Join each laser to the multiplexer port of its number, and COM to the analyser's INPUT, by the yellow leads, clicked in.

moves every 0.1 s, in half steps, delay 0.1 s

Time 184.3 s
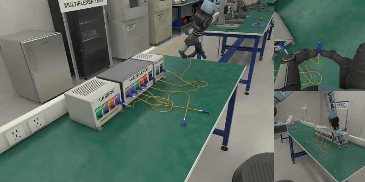C527 R572622587476593528590511541006t500484657i530624658m500513659r470623659e643458547

R434500382497486500500
R434500379497484500500
R435500377496484502500e464506484
R436500379496484502500
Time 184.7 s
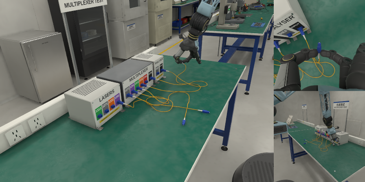C527 R559622564472593524586512550006t500484657i530624658m500513659r470623659e635457542

R439502378496484502500
R438500377496484502500
R438500377496486502500e451512475
R438500377496486502500e449514474
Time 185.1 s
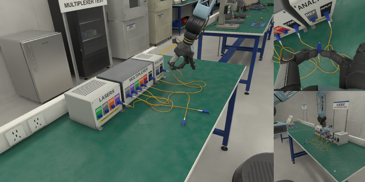C527 R545622539469593519580515559006t500484657i530624658m500513659r470623659e625459537

R436502379496484502500e446516471
R435502380496484502500e442514463
R434500379496486499500e437514454
R432502380495486496500e434518449
